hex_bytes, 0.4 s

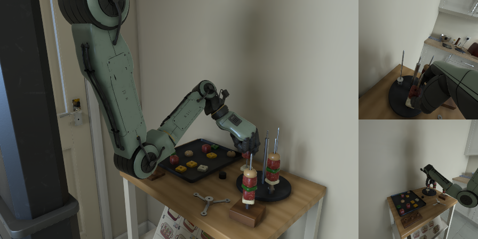R 236 443 972, 24 94 24, 72 0 -69, 15, tips 19 32 148, 21 78 150, 8 54 76, -13 52 67. Base. Camera 584, 0 32 95, 100 1 0

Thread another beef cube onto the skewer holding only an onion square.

75C7F09AE790802928FEE800800800800800800800800800800800800800800800
